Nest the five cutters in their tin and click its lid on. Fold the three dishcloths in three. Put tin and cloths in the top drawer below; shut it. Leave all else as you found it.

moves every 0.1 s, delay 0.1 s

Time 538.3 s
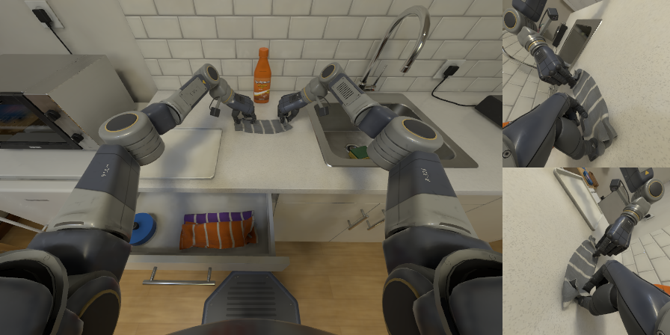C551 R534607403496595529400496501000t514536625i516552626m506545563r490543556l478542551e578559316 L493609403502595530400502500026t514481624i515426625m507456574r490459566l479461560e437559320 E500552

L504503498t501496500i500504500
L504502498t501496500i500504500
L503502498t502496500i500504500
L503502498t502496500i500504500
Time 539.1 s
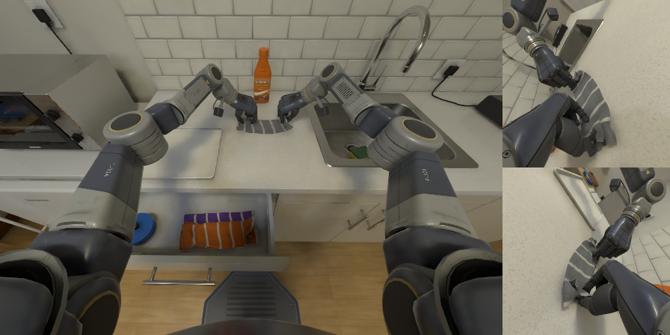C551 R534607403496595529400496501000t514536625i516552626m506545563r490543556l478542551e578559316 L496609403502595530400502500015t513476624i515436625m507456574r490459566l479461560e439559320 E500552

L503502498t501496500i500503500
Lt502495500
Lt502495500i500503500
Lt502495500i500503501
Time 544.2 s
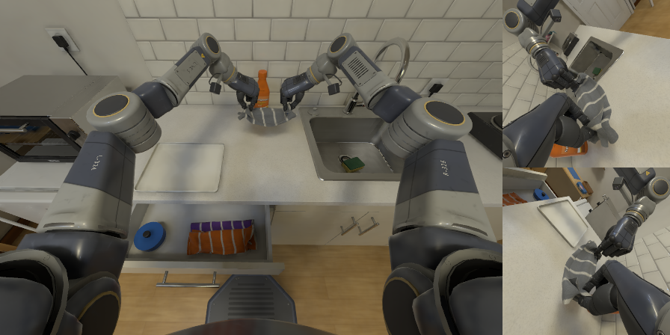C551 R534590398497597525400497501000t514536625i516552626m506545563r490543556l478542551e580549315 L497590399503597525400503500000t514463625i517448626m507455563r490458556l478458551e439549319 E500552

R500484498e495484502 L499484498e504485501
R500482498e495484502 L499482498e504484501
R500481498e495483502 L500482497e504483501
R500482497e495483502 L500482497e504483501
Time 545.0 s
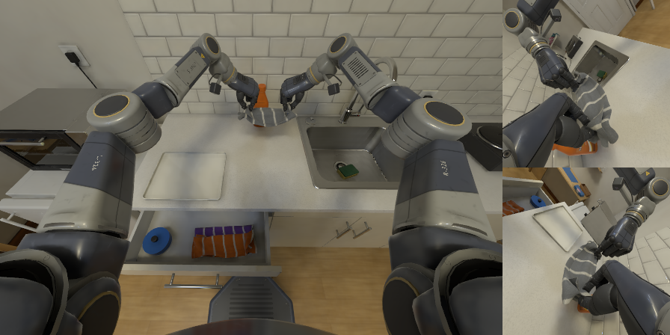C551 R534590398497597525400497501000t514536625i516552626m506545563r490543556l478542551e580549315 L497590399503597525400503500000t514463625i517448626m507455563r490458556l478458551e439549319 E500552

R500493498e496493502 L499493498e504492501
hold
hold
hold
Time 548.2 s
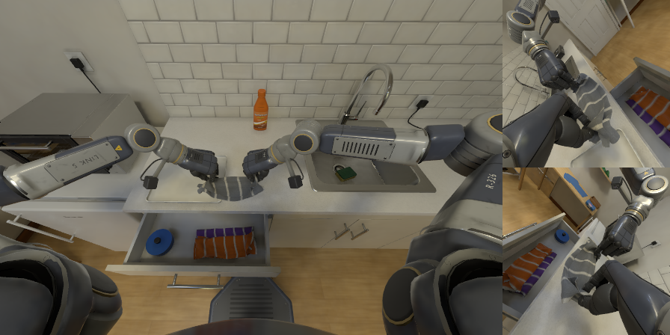C551 R502616331498599515400497501000t514536625i517551626m506545563r490543556l478542551e601547302 L465616331504599516400504500000t514463625i517448626m507455563r490458556l478458551e379557276 E500552

R489512473e489492507 L489512474
R490513473e487493508 L490513473
R490513473e485494509 L490513473
R490512473e487499509 L490513473
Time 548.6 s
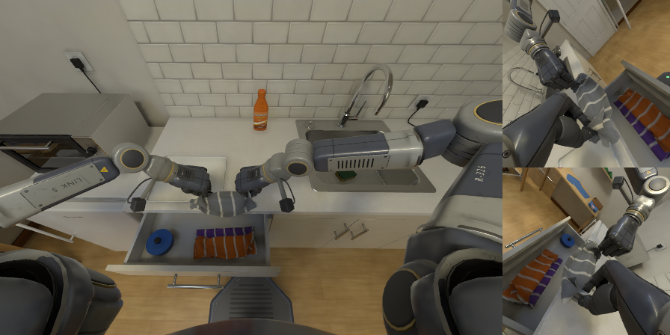C551 R497622320498599515400497501000t514536625i517551626m506545563r490543556l478542551e596543306 L459621320503599516400503500000t514463625i517448626m507455563r490458556l478458551e375559265 E500552

R490513473e490511509 L490513473
R491513473499500500500e491520509 L490513474
R491514474 L491513475
R492516476 L492515476
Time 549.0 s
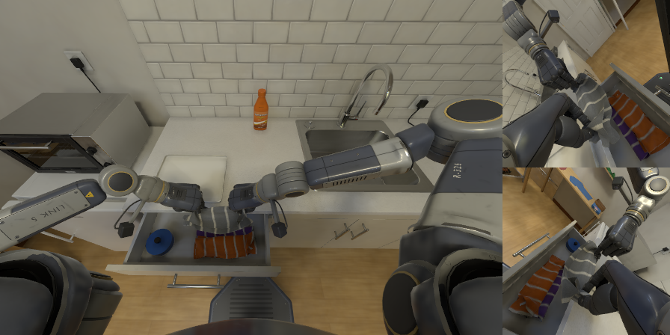C551 R492627308497599515400497500000t514536625i517551626m506545563r490543556l478542551e591546310 L455627308503599516400503500000t514463625i517448626m507455563r490458556l478458551e373561252 E500552

R495519481 L495519480
R497522486 L497523486
R499527491 L498527491e502516493
R500530494 L499529494
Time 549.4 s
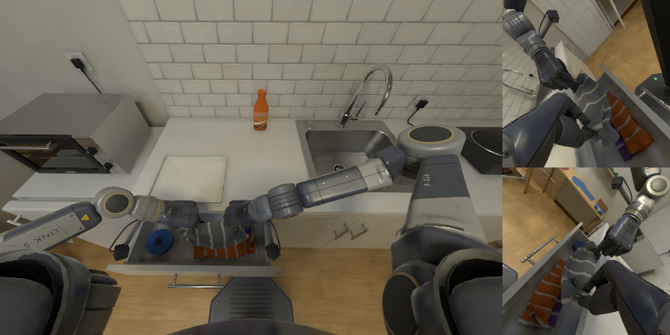C551 R489636300498599514400497500000t514536625i517551626m506545563r490543556l478542551e589562312 L452636300503599516400503500000t514463625i517448626m507455563r490458556l478458551e373565243 E500552

R501530495 L500530495
R501530495 L501530495500500500500
R501530495 L501529495
R501528495e500522493 L500528495
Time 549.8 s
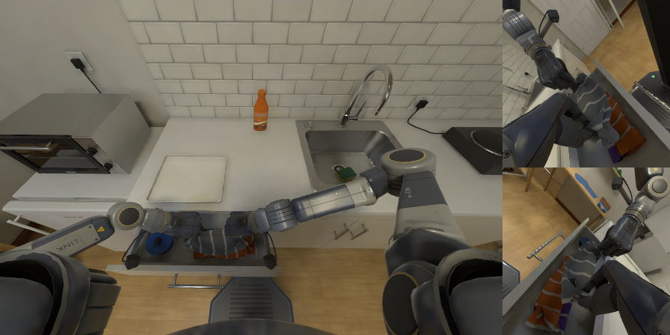C551 R489650298498599514400498500000t514536625i517551626m506545563r490543556l478542551e588576309 L452650298503599515400503500000t514463625i517448626m507455563r490458556l478458551e374573242 E500552

R501522496e499516495 L500522496
R501514497e499511496 L500514497
R501506498e501504498 L501506498
Re500501499
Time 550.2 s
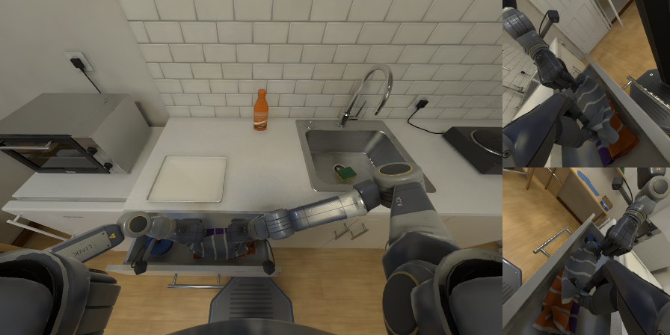C551 R489659296498599514400497500000t514536625i517551626m506545563r490543556l478542551e588584306 L452659296503599515400503501000t514463625i517448626m507455563r490458556l478458551e376578242 E500552

R501500499
hold
hold
hold
R501499500 L501499500
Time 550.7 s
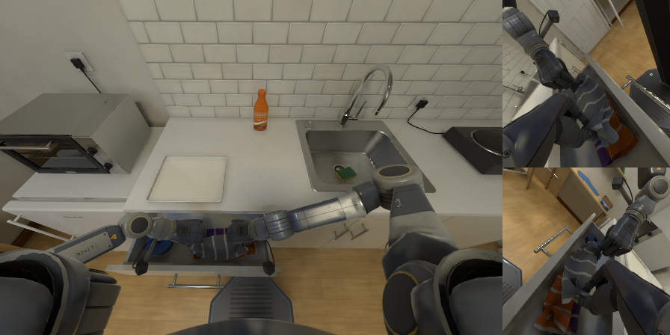C551 R489661296498599514400497500000t514536625i517551626m506545563r490543556l478542551e588584306 L452661296503599515400503500000t514463625i517448626m507455563r490458556l478458551e376578242 E500552

R502499501 L501499501
hold
hold
hold
R501503499 L501502499
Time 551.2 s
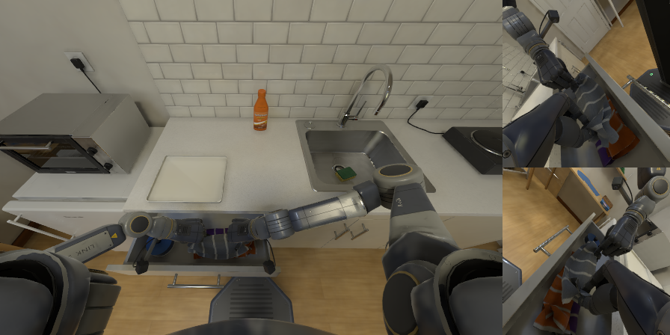C551 R489661297497599514400497500000t514536625i517551626m506545563r490543556l478542551e588584306 L452661297503599515400503500000t514463625i517448626m507455563r490458556l478458551e376578242 E500552

R501506500 L501506500
R501510501 L501511500
R501514501 L501514501
R502516501 L501515502
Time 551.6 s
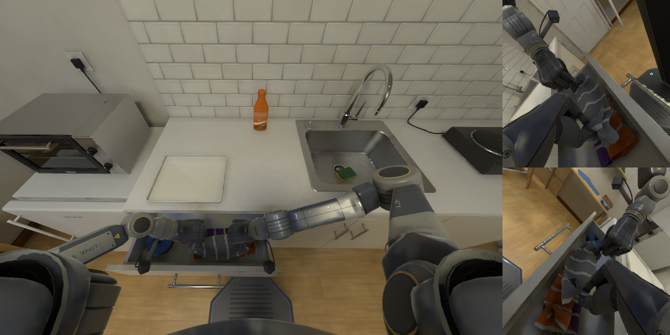C551 R489663297498599514400498500000t514536625i517551626m506545563r490543556l478542551e588585305 L452663297503599515400503500000t514463625i517448626m507455563r490458556l478458551e376580243 E500552

R502516501 L501516502e504512503
R502516501 L502516501500500501500e505513503
R501516501 L502515501
R501515502500500499500 L501515502
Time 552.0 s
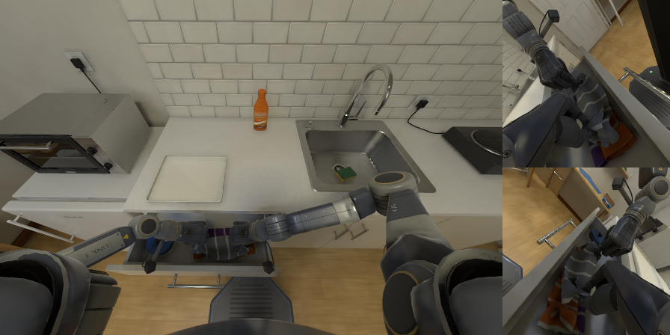C551 R489670298498599514400497500000t514536625i517551626m506545563r490543556l478542551e588589304 L452670298503599515400503500000t514463625i517448626m507455563r490458556l478458551e378585244 E500552

R502515503 L501515503
R501515505 L501515504
R501515505 L500514505
R501515505 L500514505
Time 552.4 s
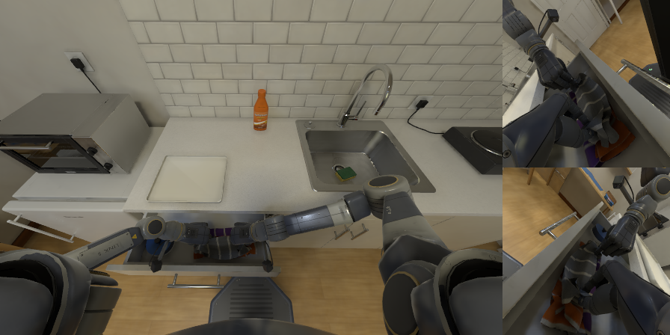C551 R490678300499599514400499500000t514536625i517551626m506545563r490543556l478542551e586592303 L453678300502599515400502500000t514463625i517448626m507455563r490458556l478458551e380590246 E500552

R501514505 L500514505
R501510503 L501511503
R501507500 L501507501
L500503500
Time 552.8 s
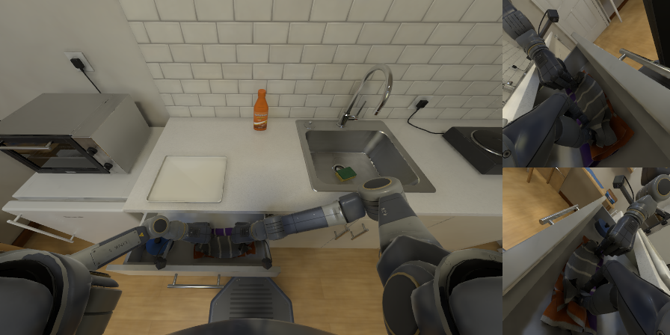C551 R490684302499599514400499500000t514536625i517551626m506545563r490543556l478542551e584594303 L453683302502599515400502500000t514463625i517448626m507455563r490458556l478458551e382594248 E500552

R500501499
hold
hold
Ri502487495 L501501499500500501500
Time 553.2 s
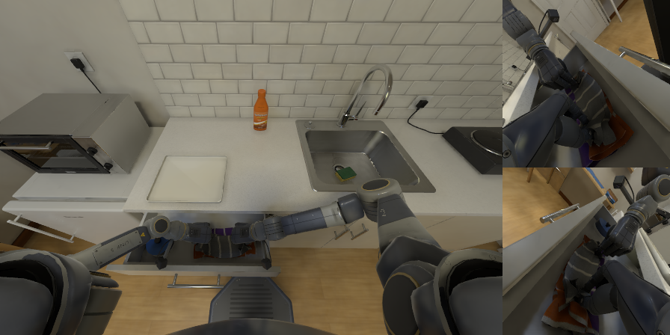C551 R490685302498599514400498500000t514536625i517551626m506545563r490543556l478542551e583595303 L453685302502599515400502500000t514463625i517448626m507455563r490458556l478458551e383594248 E500552

R501501500501500499500t501508497i500495498m500500502r500499502l500499501 Lt502485494i502514494m500501503r500501502l500501501
Rt501495499i498511501m500499507r500499504l501499503 L499501499t501505499i499491500m500502507r500502506l501502505
R502500499t501487499i497523501m500499507r500496507l501498507 Lt501519500i498477500m500501506r500503506l500501506
R503500499t501486499i498522499m500500506r500498507l501499504 L498500500t501522500i498475499m500501506r500501507l501502507
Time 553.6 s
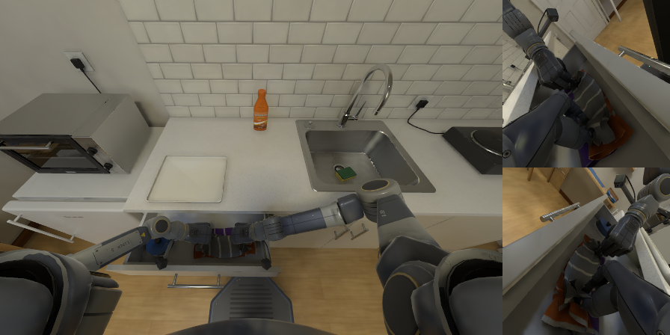C551 R490685302499599515400499500001t514533625i517553626m506544567r490542559l478541553e583595303 L452685302502599515400502500000t514464624i516444626m507457567r490459560l478460554e383594249 E500552

R503500499i498521496m500500506r500499505 L497499500t501521500i499478498m500500502
R503500499t500496500i499515496m500500502r500501503l500500502 L497500499t501514499i500486498m500500502r500499503
R504500499m500500502r500500502 L497500499t501509500i501496500m499500504l500500501
R504499499i500498501 L497500499t500505500i500503501
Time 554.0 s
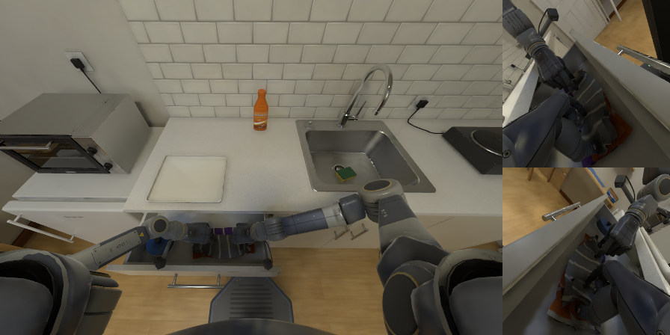C551 R491685302499599515400499500025t515521624i514579623m506544573r490540565l479540557e584595302 L451685302502599515400502500035t515487624i515418624m507457571r490460565l479461559e382594248 E500552

R504499499i501494503l500500501 L497499499t500491500i500506501m500500502
R504500500i501494502 L497499499t501479498i501513499m500500498r500500498l500499498
R503500500i500496501 L497500499t501472496i502519497m500500497r500500497l501500497
R504500499l501499501 L497500500t501477495i502519496m500500497l501500497
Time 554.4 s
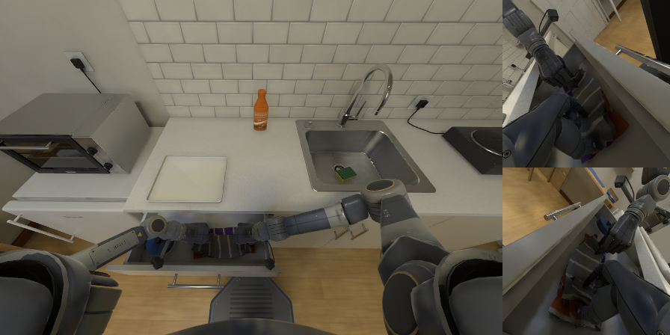C551 R493685302499599515400499500023t515521624i515574625m506544574r490540566l478540559e585594302 L449685302502599515400502500018t516476623i516428624m506457573r490460564l479461558e382594247 E500552

R504500499 L497499500t501490498i501509498m500500497r500500497l501499497
R504500499 L497499499t500499501i500500501m500500497r500500497l501500498
R504500499t500499500i500498500 L497500499t499504503i499497502m500500497l500500498
Rt500498500 L498500499t499504502i499497501m500500497r500500497l500500498
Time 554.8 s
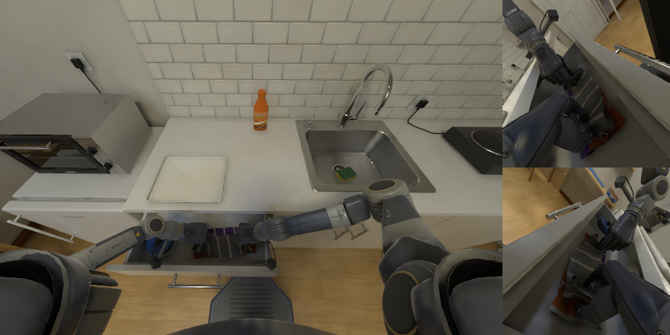C551 R494685302499599515400499500022t515522624i515574625m506544574r490540566l479539560e586594302 L448685302502599515400502500000t516461621i517439623m506457570r491460561l479460555e382593246 E500552

Lt499503502i499498501m500500497r499499498
Lm500499498l500499499
Lt500502501i500499501m500499501r499499501l500499501
Ri501498500 Lm500500503r500500502l500500502
L500500499m500500504r500500503l500501503
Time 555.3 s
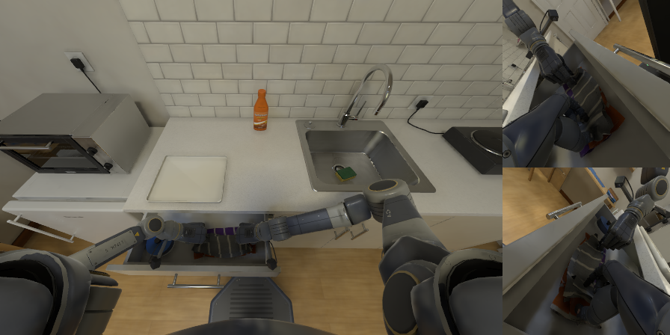C551 R494685302499599515400499500023t515521624i515573626m506544574r490540566l479539560e587594302 L447685302502599515400502500005t515465623i516435625m506456566r490459559l479459554e382593246 E500552

L499500499i499499500m500500503r500500503
L498500499m500500503l501501502
Ri500499499 Lt500502501r500500502
L498499500m500500502
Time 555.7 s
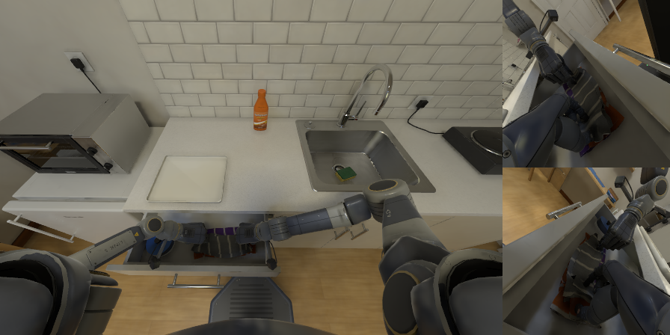C551 R494685302499599515400499500022t515521624i516573626m506544574r490540566l479539560e587594302 L447685302502599515400502500006t515466623i515434625m506457570r490459562l478461557e382593246 E500552

L498499500l500500501
L499500499r500500501
hold
Ri499498500 L500500499m500500501
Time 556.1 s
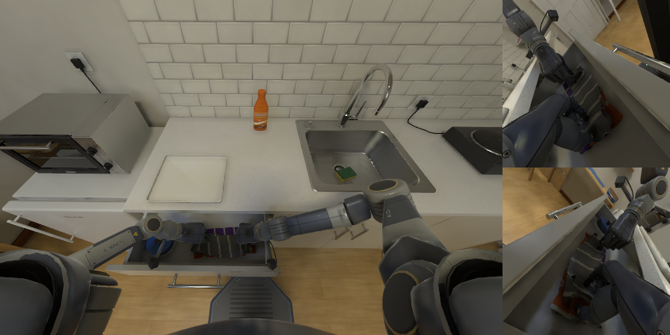C551 R494685302499599515400499500023t515521624i515573625m506544574r490540566l479539560e587594302 L446685302502599515400502500008t515467624i515432625m506457572r490459564l479461558e382593245 E500552

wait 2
R501495499 L500495500t500501500i500501500e500500498
R501490499t499500500 L499490499t500503500m500500501r500500501l500500501
R501484499i501499500 L498484499t500504500r500500502
R501479498t500501500i500501500 L497479498t500504500i500501500m500500502
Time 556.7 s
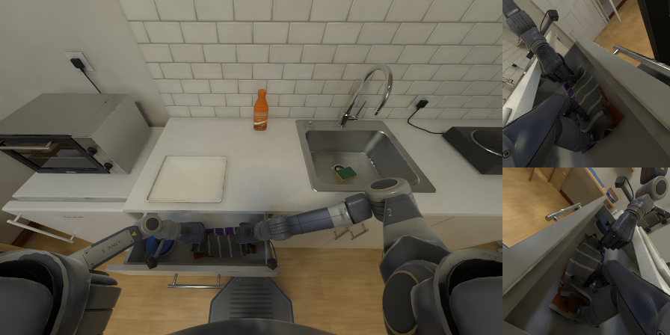C551 R494683302499599515400499500022t515520624i515572625m506544574r490540566l479539560e587592302 L445683302502599515400502500009t515468624i515433625m506457573r490459564l478461558e382592244 E500552

R501476497e503481509 L496476498t500503500
R502476498t501500500i500501500e502480509 L496476497
R501476497e503483506 L496476497
R502476497 L495476497
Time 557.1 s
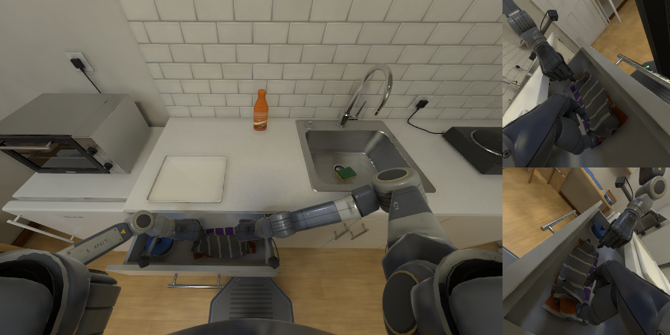C551 R495675302499599515400499500022t515521624i515573625m506544574r490540566l479539560e589585305 L444674302501599515400501500012t515472624i515433625m507457574r490459566l478461559e378585242 E500552

R502476497 L495476497
R502478497 L496478497
R501483498 L497483498
R501488498 L498488499
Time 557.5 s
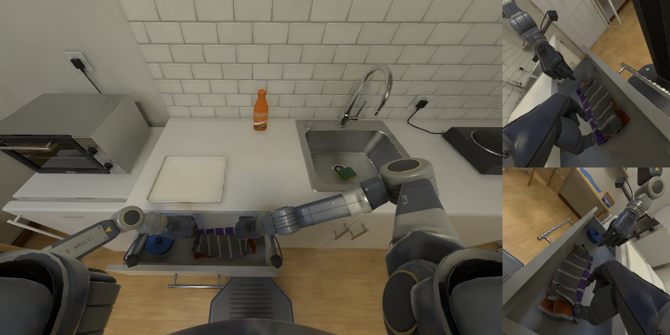C551 R495663301499599515400499500023t515521624i515573625m506544574r490540566l479539560e591579307 L441663301501599515400501500013t515473624i515433625m507457575r490459566l478461559e376578240 E500552

R501494499 L499494499e500499498
Le500502498
hold
hold
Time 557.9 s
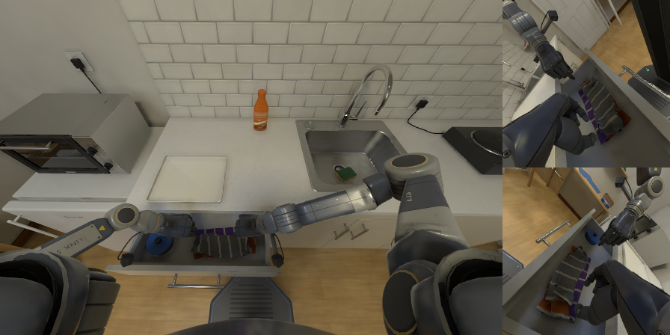C551 R496660301499599515400499500023t515521624i515573625m506544574r490540566l479539560e591576307 L440660301502599515400502500013t515473624i515433625m507457575r490459566l478461559e375577238 E500552

hold
Re505509493
Re511520485
Re512525481
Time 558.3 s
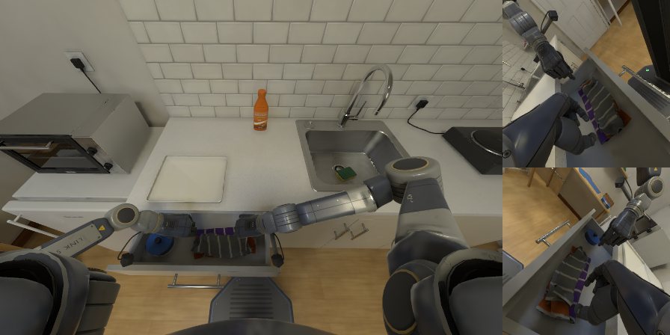C551 R496660301499599515400499500023t515521624i515573625m506544574r490540566l479539560e592578306 L440660301502599515400502500013t515473624i515433625m507457575r490459566l478461559e376577238 E500552

Re511526479
Re509527477
Re507529475
R501498499e505525476 L500498499
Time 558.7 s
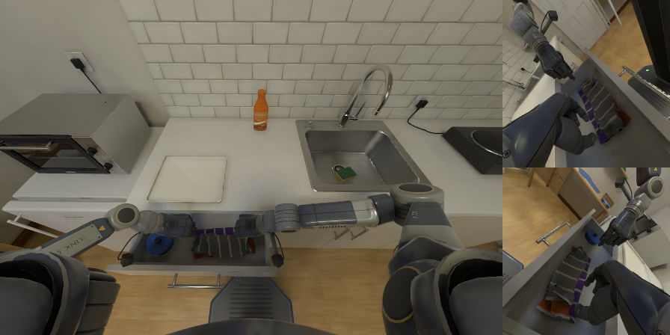C551 R495660301499599515400499500023t515521624i515573625m506544574r490540566l479539560e597589297 L440660301502599515400502500013t515473624i515433625m507457575r490459566l478461559e375577239 E500552

R502492498e504511487 L500495499501500501500
R503484499501500500500 L500491499
R505475499503500499500 L499486499502500500500
R508468499503500499500 L499482499502500500500
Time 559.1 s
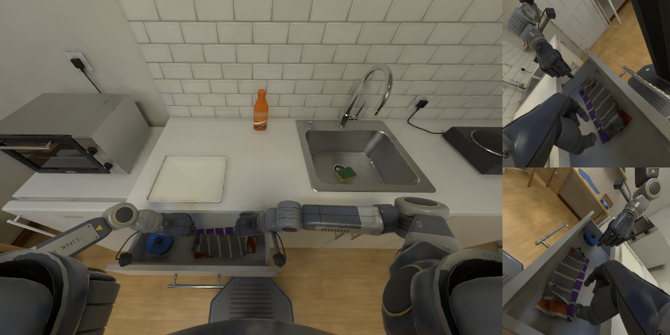C551 R496655301499599516400499500023t515521624i515573625m506544574r490540566l479539560e599595290 L440657301501599516400501500013t515473624i515433625m507457575r490459566l478461559e375575238 E500552

R512467500503500500500 L499480498502500500500
R515469502503500500500 L499480498502500500500
R520471503503500499500 L499480498503500500500
R523473504504500500500 L499480499e500492491
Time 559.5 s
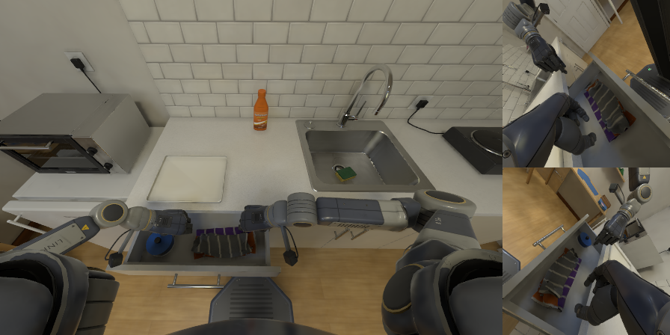C551 R502640302500598521400500500023t515521624i515573625m506544574r490540566l479539560e605588290 L439648301501598520400501501013t515473624i515433625m507457575r490459566l478461559e374570235 E500552

R524474505504500500500 L499480499502500501500e500492492
R524474506503500500500 L499480499502500501500
R525475506503500500500 L498481499502500500500
R523477505503500500500 L498483498502500500500
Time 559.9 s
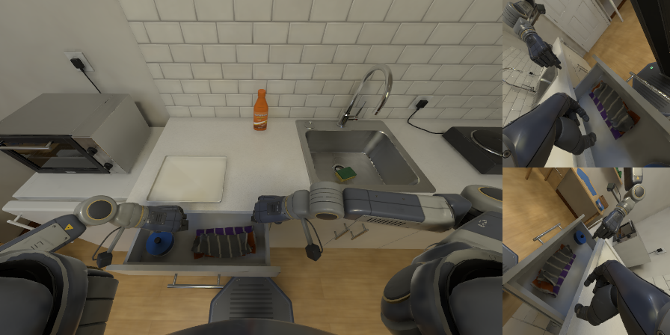C551 R511630304500597526400500500023t515521624i515573625m506544574r490540566l479539560e614575285 L439640301500597522400500500013t515473624i515433625m507457575r490459566l478461559e374565231 E500552

R517482503502500500500 L499486498502500500500
R511489502 L500491499
R505495501 L500496499
L500499500
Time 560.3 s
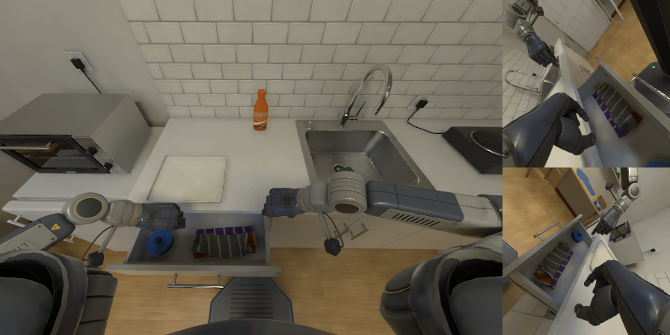C551 R519622307500596529400500500023t515521624i515573625m506544574r490540566l479539560e620565277 L438634301500597525400500501013t515473624i515433625m507457575r490459566l478461559e374562228 E500552

hold
R500500499501500500500
hold
hold
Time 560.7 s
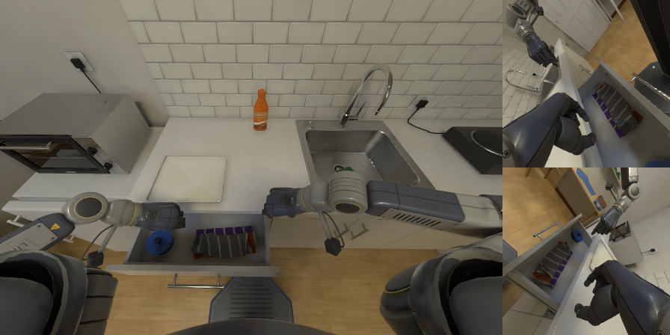C551 R519622307500596529400500500023t515521624i515573625m506544574r490540566l479539560e620565277 L438634301500597525400500501013t515473624i515433625m507457575r490459566l478461559e375562228 E500552

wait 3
R500500499
hold
hold
B498500500
B490500500
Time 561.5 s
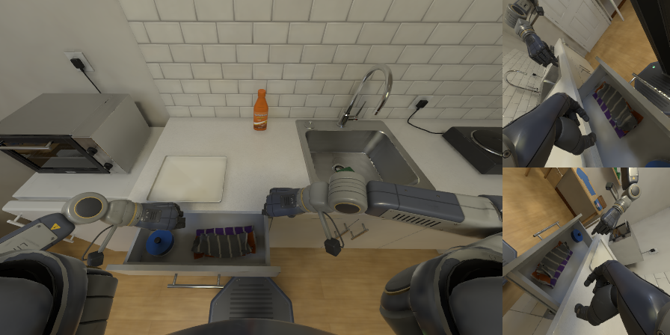C551 R519622307500596529400500500023t515521624i515573625m506544574r490540566l479539560e620565277 L438634301500597525400500501013t515473624i515433625m507457575r490459566l478461559e375562228 E500552

B477500500
B463500500
B452500500
B445500500
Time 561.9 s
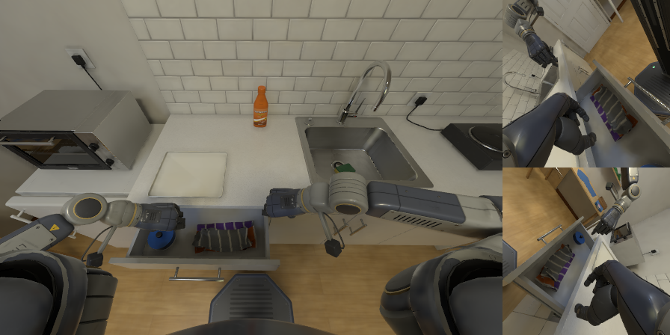C552 R519622305500596529400500500023t515521624i515573625m506544574r490540566l479539560e621565274 L438634299500597524400500501013t515473624i515433625m507457575r490459566l478461559e375562224 E500552

B442500500
B443500500
B448500500
B457500500
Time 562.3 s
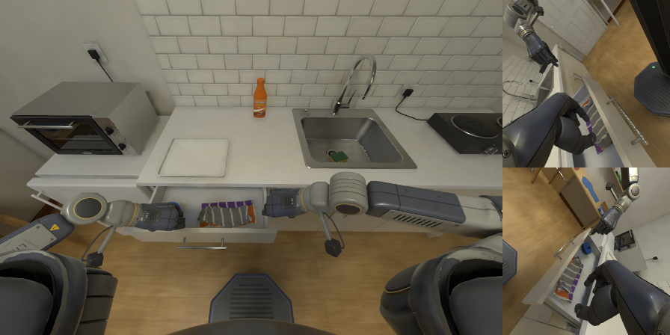C551 R519622307500595530400500500023t515521624i515573625m506544574r490540566l479539560e620565278 L438634301500597525400500501013t515473624i515433625m507457575r490459566l478461559e375562229 E500552

B468500500
B481500500
B493500500
hold
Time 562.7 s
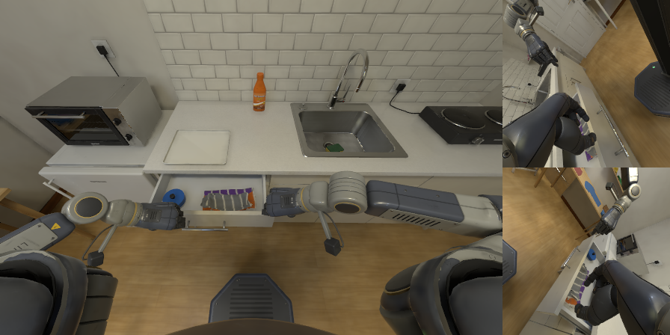C551 R519621307500595530400500500023t515521624i515573625m506544574r490540566l479539560e620565279 L438634302500597525400500501013t515473624i515433625m507457575r490459566l478461559e375562230 E500552

hold
hold
hold
hold
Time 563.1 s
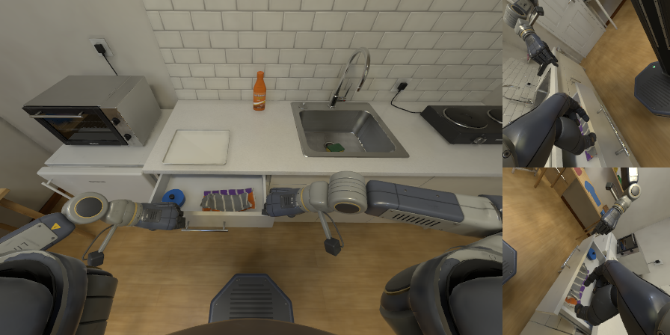C551 R519622306500596529400500500023t515521624i515573625m506544574r490540566l479539560e620565276 L438634300500597525400500501013t515473624i515433625m507457575r490459566l478461559e375562227 E500552

hold
hold
hold
L501505500501500500500t500495500i500505500
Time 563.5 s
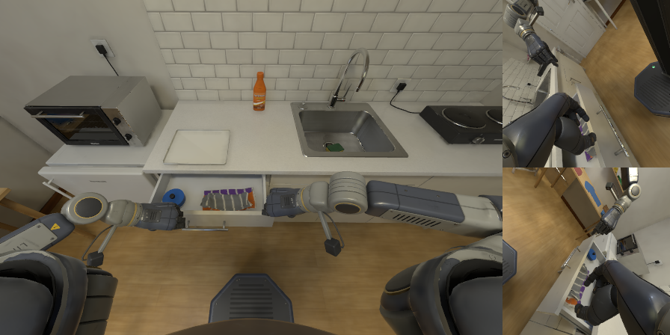C551 R519622307500596530400500500023t515521624i515573625m506544574r490540566l479539560e620565277 L438634301500597525400500501013t515473624i515433625m507457575r490459566l478461559e375562228 E500552

L501512498503500500500i501510500
L502520498505500500500t500495500i500505500
L503527499506500500500t500496500i501505500e500507502
L502531500506500500500t500496500e500508504
